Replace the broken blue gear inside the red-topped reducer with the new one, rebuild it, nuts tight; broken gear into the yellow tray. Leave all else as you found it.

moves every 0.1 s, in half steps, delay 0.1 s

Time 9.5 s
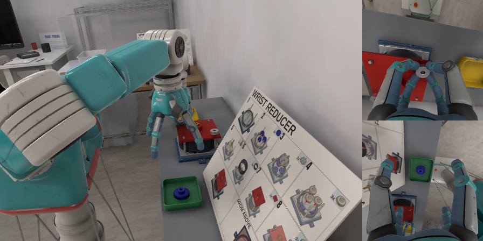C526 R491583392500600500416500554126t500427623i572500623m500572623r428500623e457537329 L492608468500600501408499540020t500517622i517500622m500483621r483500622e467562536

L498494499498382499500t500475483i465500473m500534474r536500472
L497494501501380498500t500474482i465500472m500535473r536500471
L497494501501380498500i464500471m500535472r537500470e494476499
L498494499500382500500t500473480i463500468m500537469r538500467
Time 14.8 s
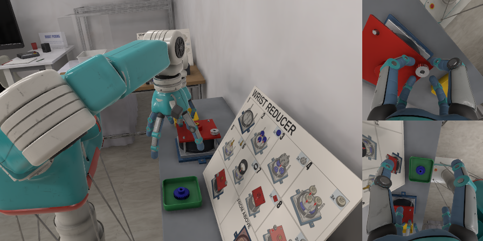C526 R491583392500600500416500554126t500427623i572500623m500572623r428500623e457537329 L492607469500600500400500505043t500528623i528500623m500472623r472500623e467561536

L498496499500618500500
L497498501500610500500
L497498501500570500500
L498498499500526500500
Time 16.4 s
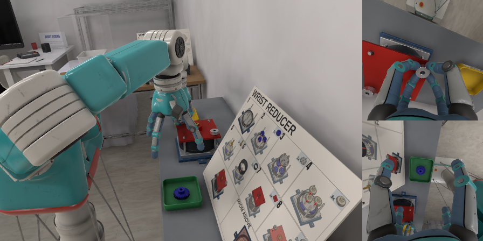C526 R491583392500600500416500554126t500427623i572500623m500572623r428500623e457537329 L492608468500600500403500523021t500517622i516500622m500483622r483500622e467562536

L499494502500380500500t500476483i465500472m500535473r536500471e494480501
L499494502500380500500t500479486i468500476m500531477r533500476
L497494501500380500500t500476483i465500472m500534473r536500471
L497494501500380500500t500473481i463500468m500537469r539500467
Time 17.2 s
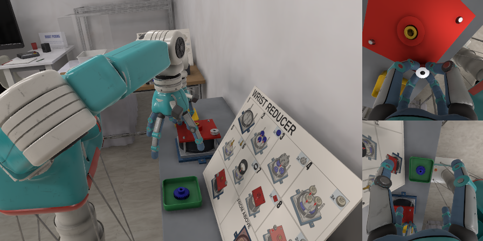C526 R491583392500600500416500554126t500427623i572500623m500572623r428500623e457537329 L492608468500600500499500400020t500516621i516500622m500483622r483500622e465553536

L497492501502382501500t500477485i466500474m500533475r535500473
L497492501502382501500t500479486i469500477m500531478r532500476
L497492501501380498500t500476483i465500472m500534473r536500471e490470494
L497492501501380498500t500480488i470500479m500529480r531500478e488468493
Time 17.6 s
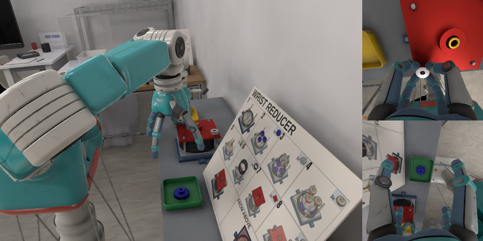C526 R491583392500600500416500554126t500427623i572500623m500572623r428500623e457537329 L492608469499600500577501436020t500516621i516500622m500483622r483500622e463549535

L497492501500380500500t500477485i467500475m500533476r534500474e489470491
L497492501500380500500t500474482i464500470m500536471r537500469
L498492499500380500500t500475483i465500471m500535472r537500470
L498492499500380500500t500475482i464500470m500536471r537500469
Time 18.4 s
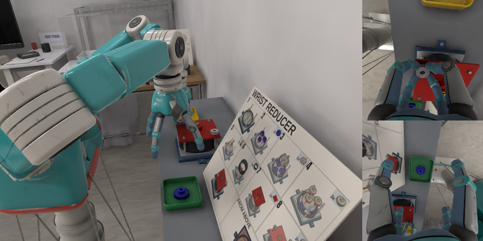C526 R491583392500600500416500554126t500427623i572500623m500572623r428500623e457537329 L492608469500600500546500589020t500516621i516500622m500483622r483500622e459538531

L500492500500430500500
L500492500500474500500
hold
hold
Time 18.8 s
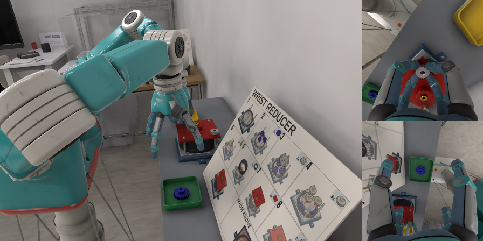C526 R491583392500600500416500554126t500427623i572500623m500572623r428500623e457537329 L492608469500600500493500600020t500516621i516500622m500483622r483500622e456533528

Lt500478486i468500476m500532477r533500476
Lt500492496i487500494m500513494r513500494
Lt500501500i501500500m500499500r499500500
L500492500500512500500t500502500i502500500m500498500r498500500
L500494500500552500500t500503500i502500500m500497500r497500500
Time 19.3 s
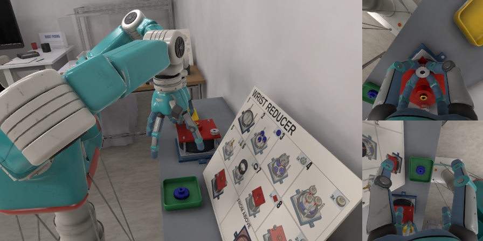C526 R491583392500600500416500554126t500427623i572500623m500572623r428500623e457537329 L492607469500600500493500600022t500518622i518500623m500482622r482500623e456533528

L497496501500594500500t500503499i503500499m500497499r497500499
L497500501500614500500t500509500i509500499m500493500r492500500
L497500501500618500500t500507501i509500500m500493501
L497498501500618500500t500506501i507500501m500494501r494500501
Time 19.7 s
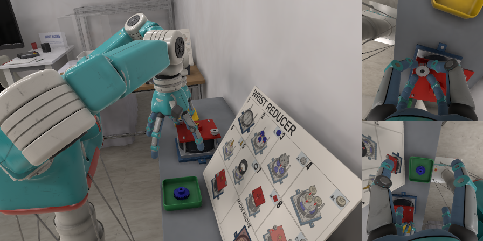C526 R491583392500600500416500554126t500427623i572500623m500572623r428500623e457537329 L492607469500600500549500587031t500523621i522500622m500478622r478500622e458537531

L497498501500620500500t500502501i503500501m500496501r496500501
L497498501500620500500
L498498499498620499500
L498498499498620499500e507520507
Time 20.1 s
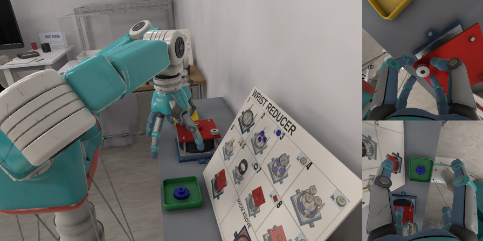C526 R491583392500600500416500554126t500427623i572500623m500572623r428500623e457537329 L492607469499600500599501516043t500528623i529500623m500472623r472500623e461544534

L497498501500618500500
L498498499500618500500
L498498499500620500500
L500498500498620499500
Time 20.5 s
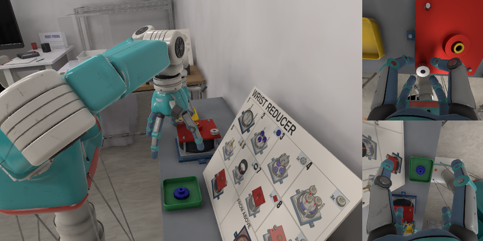C526 R491583392500600500416500554126t500427623i572500623m500572623r428500623e457537329 L492607469499600500575501433043t500528623i529500623m500472623r471500623e463549535

L497498501498618499500
L497498501500618500500
L498496499500620500500t500501500e504514500
L498496499500620500500
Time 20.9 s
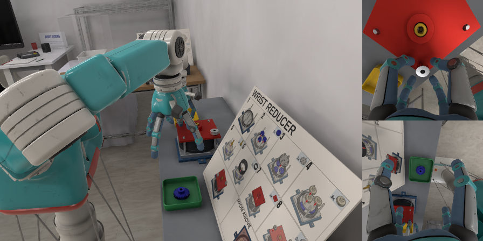C526 R491583392500600500416500554126t500427623i572500623m500572623r428500623e457537329 L492607469500600500495500400043t500528623i529500623m500472623r471500623e465554536

L497496501500620500500
L497498501500620500500
L498498499500618500500
L498498499500618500500
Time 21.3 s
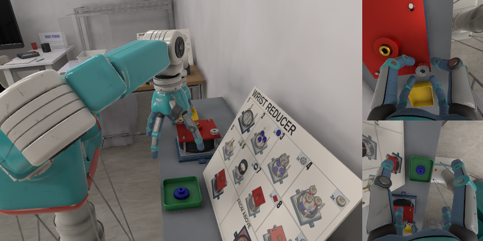C526 R491583392500600500416500554126t500427623i572500623m500572623r428500623e457537329 L492607469500600501413500451044t500529623i529500623m500472623r471500623e466559536

L498498499500620500500
L499498502500620500500e503510499
L499498502499618502500
L498496499499618502500
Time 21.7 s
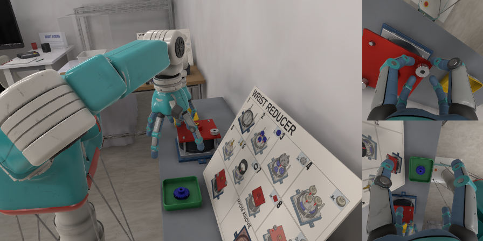C526 R491583392500600500416500554126t500427623i572500623m500572623r428500623e457537329 L492607469500600501404500526044t500529623i529500623m500472623r471500623e467562536

L498498499498612499500
L498498499498570499500
L497496501500526500500
hold
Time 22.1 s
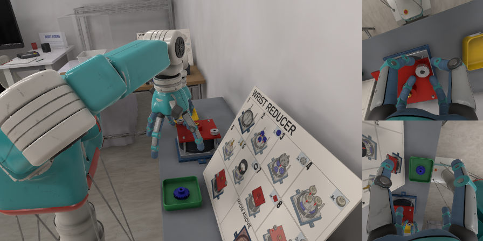C526 R491583392500600500416500554126t500427623i572500623m500572623r428500623e457537329 L492607469500600500448500585044t500529623i529500623m500472623r471500623e467565536

hold
L498498499t500496500i496500500m500504500r505500500
L499500497t500489500i488500500m500512500r512500500
L499498497501498498500t500489500m500512500r513500500
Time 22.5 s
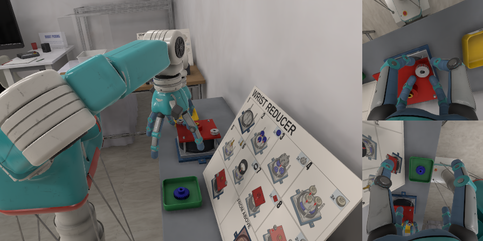C526 R491583392500600500416500554126t500427623i572500623m500572623r428500623e457537329 L492607469500600500448500586041t500527623i527500623m500473623r473500623e467565536

L498498499501490498500t500489500i488500500m500511500r511500500
L497496501500450500500t500492496i488500494m500513494r513500494
L497498501500408500500t500482490i475500484m500525484r526500483
L498498499500386500500t500473481i464500470m500536469r538500468
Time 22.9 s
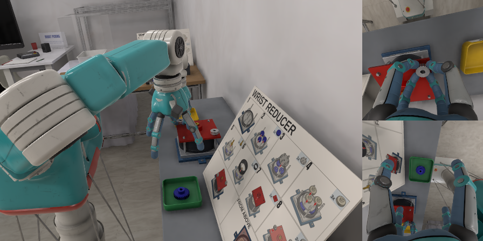C526 R491583392500600500416500554126t500427623i572500623m500572623r428500623e457537329 L492607468500600500428500569022t500518623i518500623m500483623r482500624e467564536

L497496501500382500500t500473480i463500469m500537468r538500467e496478500
L497494501500380500500
L498494499500380500500t500475483i466500474m500534474r535500472
L498494499500380500500t500475483i465500472m500535472r536500471
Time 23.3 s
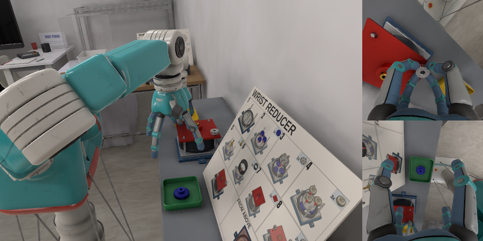C526 R491583392500600500416500554126t500427623i572500623m500572623r428500623e457536329 L492607469499600500403500478020t500517622i517500622m500484622r483500622e466560536

L498494499501380498500t500479487i470500479m500530479r531500477
L498494499501380498500
L498494499500380500500e493478500
L498494499500382500500t500478486i468500477m500532477r533500475
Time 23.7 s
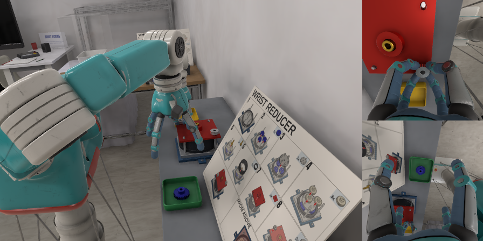C526 R491583392500600500416500554126t500427623i572500623m500572623r428500623e457537329 L492607469499600500456500410020t500517622i517500622m500484622r483500622e465556536

L498494499501382498500t500479487i470500479m500530479r531500477
L498494499501380498500t500478485i468500477m500532476r533500475
L498494499500380500500t500476484i467500475m500533474r535500473
L498494499500380500500t500477485i467500476m500533475r534500474e490472496
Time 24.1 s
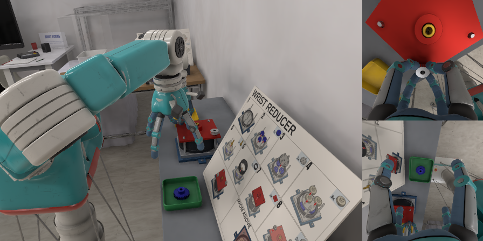C526 R491583392500600500416500554126t500427623i572500623m500572623r428500623e457537329 L492607469500600501532501405020t500517622i517500622m500484622r483500622e464553535

L500494500501380498500t500479487i470500479m500530478r531500477
L500494500501380498500
L500494500500380500500t500476484i467500475m500533474r535500473
L500494500500380500500t500474481i464500470m500537469r537500468
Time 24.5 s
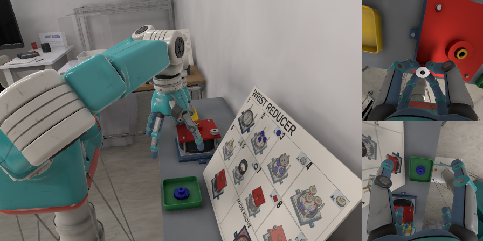C526 R491583392500600500416500554126t500427623i572500623m500572623r428500623e457537329 L492607469500600500594500466020t500517622i517500622m500483622r483500622e463548534

L500492500501380498500t500471478i461500465m500539464r540500463
L499492502501380498500e486466489
L499492502500380500500
L499492502500382500500t500472479
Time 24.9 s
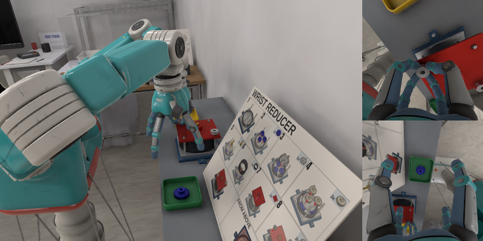C526 R491583392500600500416500554126t500427623i572500623m500572623r428500623e457537329 L492607468500600500585500552020t500517621i517500622m500484622r484500622e460542533

L499492502500382500500
L499492502502380501500
L499492502502388501500
L499492502501430498500
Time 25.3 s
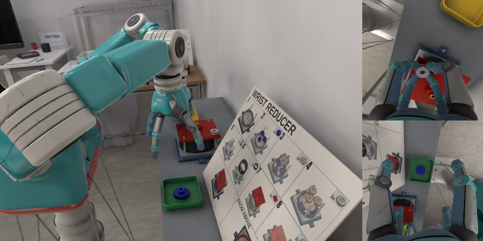C526 R491583392500600500416500554126t500427623i572500623m500572623r428500623e457537329 L492607468499600500514500599020t500517621i517500622m500484622r484500622e458536530

L499492502501474498500
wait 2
Lt500477485i468500476m500532476r533500475
L499492502500502500500t500492496i487500494m500513494r513500494
Lt500501500i501500500m500499500r499500500
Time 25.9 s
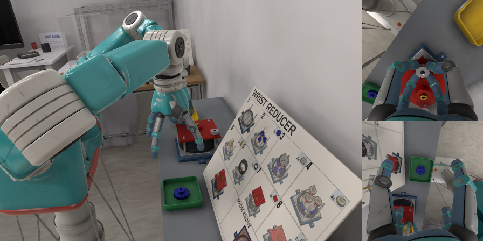C526 R491583392500600500416500554126t500427623i572500623m500572623r428500623e457537329 L492607468500600500493500600020t500517622i517500622m500484622r484500622e457534529

L499494502500510500500t500502500i502500500m500498500r498500500
L499494502500550500500t500503500i502500500m500497500r497500500
L497496501500594500500t500504499i503500499m500497499r497500499
L497498501500614500500t500508501i508500500m500491500r491500500
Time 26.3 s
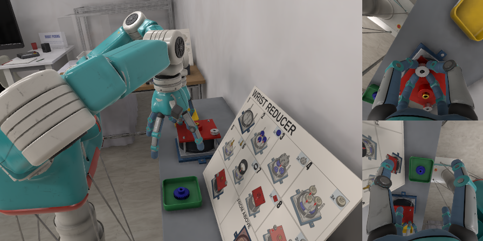C526 R491583392500600500416500554126t500427623i572500623m500572623r428500623e457537329 L492607469500600500509500600026t500520622i520500623m500480623r481500623e457535530

L497500501500618500500
L498498499500620500500t500505501
L498498499500620500500e510522506
L498498499500618500500r498500500
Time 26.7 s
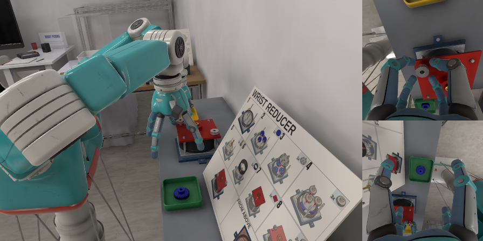C526 R491583392500600500416500554126t500427623i572500623m500572623r428500623e457537329 L492607469500600500582500557041t500527623i527500623m500472623r473500623e460542533

L496498500500618500500
L497498501500620500500t500501500
L497498501500620500500
L498498499498620499500
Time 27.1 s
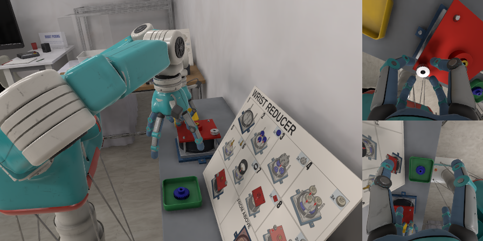C526 R491583392500600500416500554126t500427623i572500623m500572623r428500623e457537329 L492607469499600500596501472043t500528623i528500623m500471623r471500623e462547534

L498498499498620499500
L497498501500618500500e505516503
L498498499500618500500
L498496499500620500500
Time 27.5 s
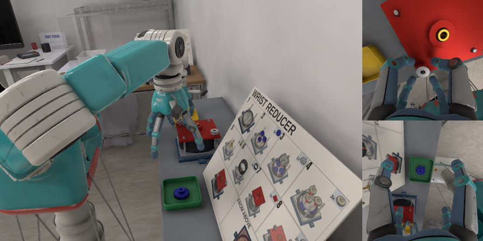C526 R491583392500600500416500554126t500427623i572500623m500572623r428500623e457537329 L492607469500600500539500408044t500529623i528500623m500471623r471500623e464552536

L499496502500620500500
L499498502500620500500
L498498499500618500500
L498498499500618500500
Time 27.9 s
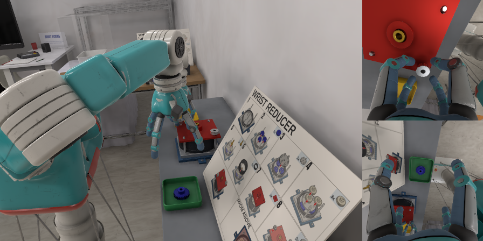C526 R491583392500600500416500554126t500427623i572500623m500572623r428500623e457537329 L492607469500600501452500412044t500529623i528500623m500471623r471500623e465556536

L498496499500620500500e502514504
L498498499499620502500
L497498501499620502500
L497498501498620499500
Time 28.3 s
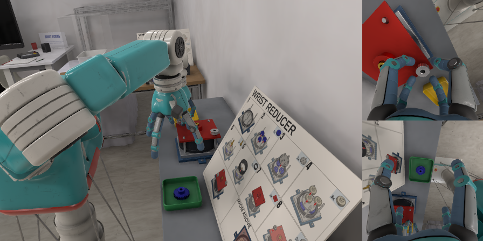C526 R491583392500600500416500554126t500427623i572500623m500572623r428500623e457537329 L492607469500600501402500482044t500529623i528500623m500471623r471500623e467560536

L498498499498618499500
L498496499500618500500
L498496499500612500500e502504497
L497498501500570500500
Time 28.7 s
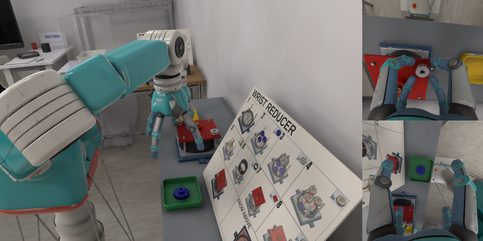C526 R491583392500600500416500554126t500427623i572500623m500572623r428500623e457537329 L492607469500600500424500565044t500529623i528500623m500471623r471500623e467564536

L497498501500526500500
hold
hold
L498496499501498498500t500497500i497500500m500504500r504500500
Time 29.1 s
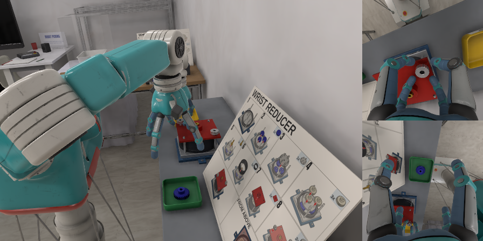C526 R491583392500600500416500554126t500427623i572500623m500572623r428500623e457537329 L492607469500600500448500586044t500529623i528500623m500471623r471500623e467564536

L499496497t500489500i489500500m500511500r511500500
Li489500500m500511500r511500500
L498496499500490500500t500489500i488500500m500512500r512500500
L497496501500450500500t500496498i493500497m500507497r507500497
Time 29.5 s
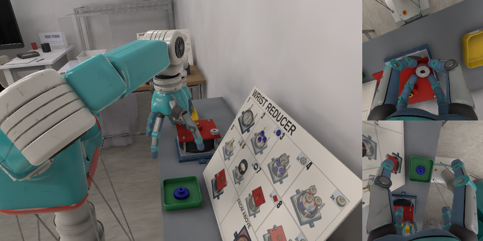C526 R491583392500600500416500554126t500427623i572500623m500572623r428500623e457537329 L492607468500600500448500585029t500521623i521500623m500479623r479500623e467564536

L498496499500408500500t500486492i480500488m500520488r520500488
L498496499500386500500t500475483i466500473m500534473r534500473
L498494499500382500500t500472480i463500468m500537468r537500468
L498494499500380500500t500478485i469500477m500531477r531500477
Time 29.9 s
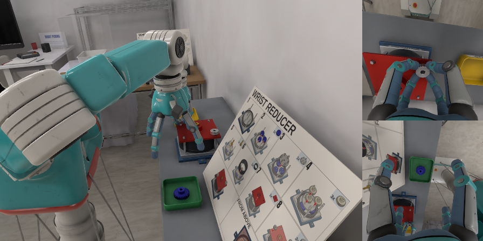C526 R491583392500600500416500554126t500427623i572500623m500572623r428500623e457537329 L492607468500600501410499543021t500518622i517500622m500483622r483500622e467562536

L498492499501380498500t500480487i471500480m500529480r529500480
L498492499501380498500t500478486i469500478m500530478r531500478
L498492499499380497500t500480488i471500480m500529480r529500480e493474500
L498492499498380499500t500478486i469500478m500530478r531500477
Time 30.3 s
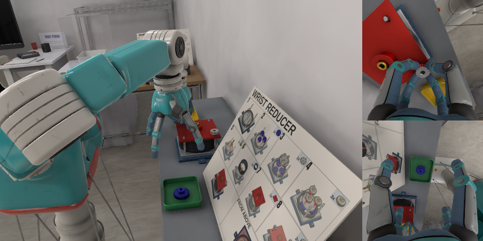C526 R491583392500600500416500554126t500427623i572500623m500572623r428500623e457537329 L492607469500600501410500456020t500517622i517500622m500483621r483500622e467560536

L498492499500380500500t500479487i470500479m500530479r530500479
L498492499500380500500t500480487i471500480m500529480
L498492499501382498500t500478486i469500478m500531478r531500477
L498492499501382498500t500475483i466500473m500534473r534500473
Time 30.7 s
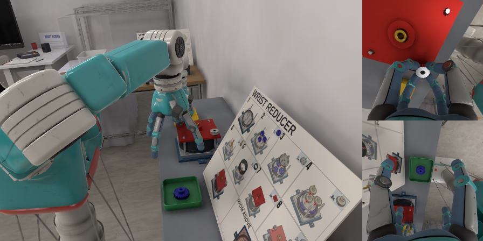C526 R491583392500600500416500554126t500427623i572500623m500572623r428500623e457537329 L492607469500600500489500401020t500517622i517500622m500483622r483500622e465554536

L498492499500380500500t500473481i463500469m500537469r537500469e490472496
L500492500500380500500t500472479i462500466m500538466r538500466
L500492500501380498500
L500492500501380498500
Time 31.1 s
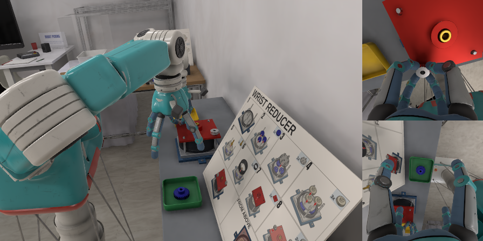C526 R491583392500600500416500554126t500427623i572500623m500572623r428500623e457537329 L492607469500600500570501429020t500517621i517500621m500483621r483500621e463549535

L500492500500380500500
L500492500500380500500
L500492500501380498500e486466492
L500492500501380498500
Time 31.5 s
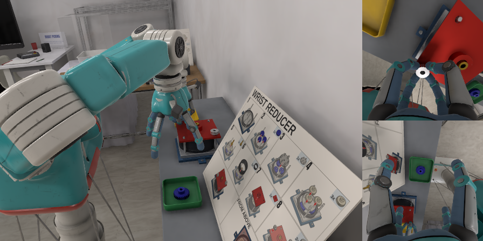C526 R491583392500600500416500554126t500427623i572500623m500572623r428500623e457537329 L492607469499600500600501499020t500517621i517500621m500483621r483500621e462546534

L500492500500380500500
L499492502500380500500
L499492502500382500500
L500492500501382498500
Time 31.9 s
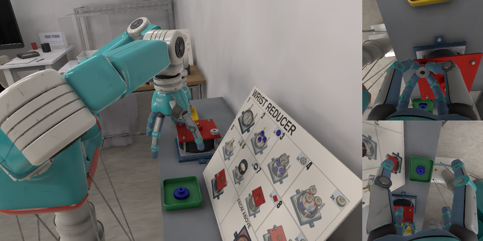C526 R491583392500600500416500554126t500427623i572500623m500572623r428500623e457537329 L492607469500600500563500577020t500517621i517500621m500483621r483500621e459540532

L499492502500388500500
L499492502500430500500
L499492502500474500500
hold
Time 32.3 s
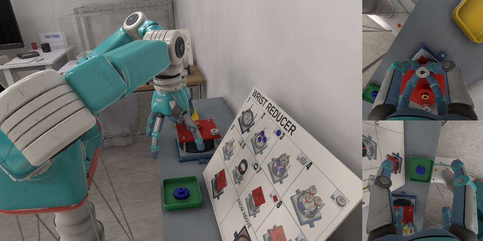C526 R491583392500600500416500554126t500427623i572500623m500572623r428500623e457537329 L492607469500600500495500600020t500517621i517500621m500483621r483500621e457535530

hold
Lt500478486i469500477m500532477r531500477
Lt500492496i488500494m500512494r512500494
Lt500501500i501500500m500499500r499500500
L499492502502510501500t500502500i502500500m500498500r498500500
L499494502502548501500t500503500i502500500m500498500r497500500
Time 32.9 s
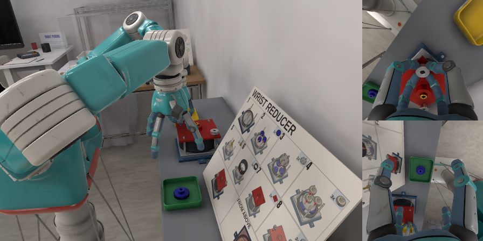C526 R491583392500600500416500554126t500427623i572500623m500572623r428500623e457537329 L492607469500600500493500600022t500518622i518500622m500482622r482500622e457535529

L497496501500590500500t500504500i503500500m500497500r497500500
L498498499500610500500t500508501i508500500m500492500r492500501e510522511
L497500501500614500500m500492500r492500501
L498500499500614500500t500505501i506500501m500494501
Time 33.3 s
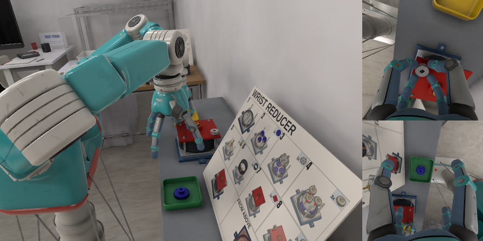C526 R491583392500600500416500554126t500427623i572500623m500572623r428500623e457537329 L492606469500600500556500583035t500525622i524500622m500476622r477500622e459539532

L497498501500614500500
L497498501500614500500r498500500
L498498499500614500500t500501500m500499500
L498498499500614500500
